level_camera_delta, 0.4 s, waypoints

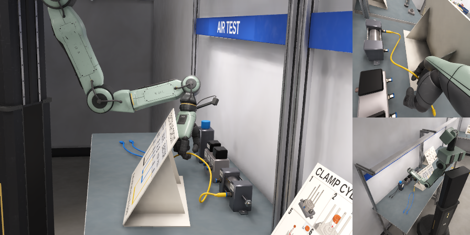R 70 475 1547, 24 96 17, -51 27 -81, 13, tips 22 34 129, 23 80 131, 8 52 89, -13 49 79. Base. Camera 565, 1 21 98, 100 -3 0

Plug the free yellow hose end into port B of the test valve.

R500500500500500500499t500500500i500499499m500499500r500500500
